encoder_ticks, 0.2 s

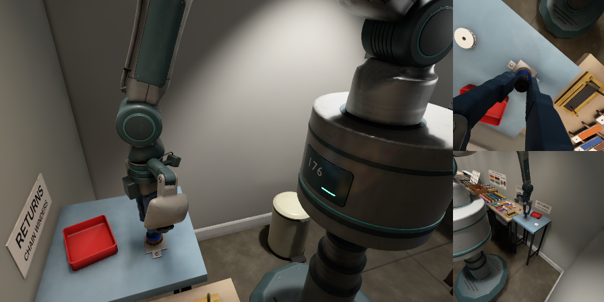R joints 9 55 106 0 19 -24, 542 -78 68, 0 0 -100, -26 96 0, 24. Torso joints 247. Base. Camera 580 373 496, -36 -80 -49, -92 40 3
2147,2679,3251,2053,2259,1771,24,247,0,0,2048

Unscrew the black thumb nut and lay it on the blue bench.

2149,2677,3258,2039,2262,1463,12,247,0,0,2048
